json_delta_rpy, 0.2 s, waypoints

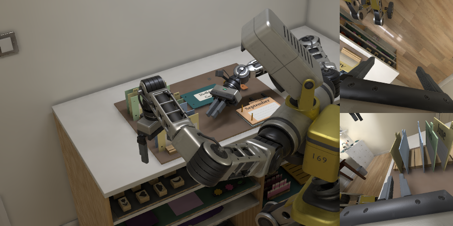R 407 -57 77, 6 92 -38, 97 -14 -18, 17. L 323 360 245, 0 0 -100, 0 100 0, 110. Base. Camera -407 1191 1172, 51 -63 -59, -80 -60 -5

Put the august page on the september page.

{"right": {"position": {"x": -3.8, "y": 29.9, "z": 20.1}, "rotation": {"roll": 0.8, "pitch": -8.1, "yaw": -13.0}}, "left": {"position": {"x": 0.0, "y": -1.1, "z": 0.0}}}
